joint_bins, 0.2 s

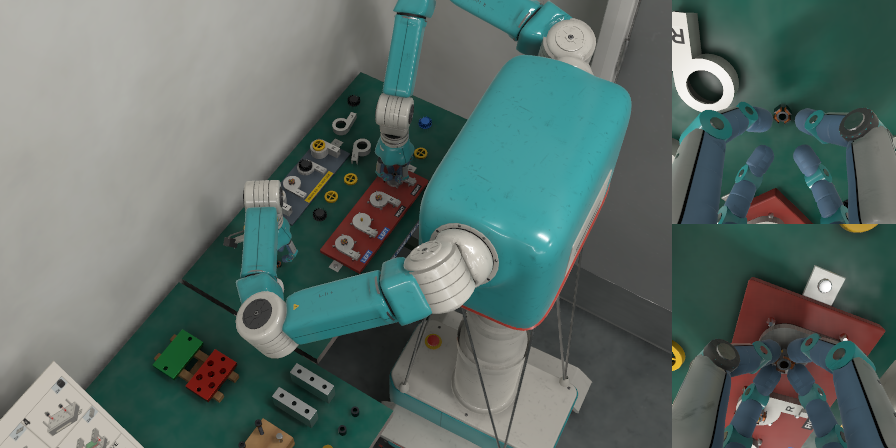R joints 98 33 -118 117 79 -47 -47, 329 -115 836, 0 0 -100, -88 47 0, 12, tips 0 -13 123, 13 0 123, 0 13 123, -13 0 122. L joints 54 44 -60 98 -113 88 67, 451 201 842, 0 -1 -100, 99 13 0, 26, tips 0 20 123, 20 0 123, 0 -20 123, -19 0 123. Torso joints 469. Base. Camera -232 948 2415, 32 -46 -83, -86 -50 -6

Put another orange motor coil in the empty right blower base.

130 130 129 130 130 127 127 32 128 127 128 129 128 128 128 129 128 127 128 128 128 128 128 128 128 128 128 53 128 128 128 128 128 128 128 128 128 128 128 128 128 128 128 128
